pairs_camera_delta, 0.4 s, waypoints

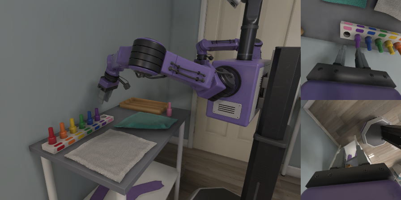R 346 -158 1202, -2 95 30, 63 25 -74, 34. L -237 -1 869, -40 81 44, -44 26 -86, 30. Base. Camera 390, 2 -96 -29

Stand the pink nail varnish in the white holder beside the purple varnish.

R: position x=+0 y=+0 z=+0 | L: position x=+146 y=-12 z=+50 rotation rx=+0.0 ry=+0.1 rz=-0.1 | base forward=+0 left=+0 turn_left=+0.0
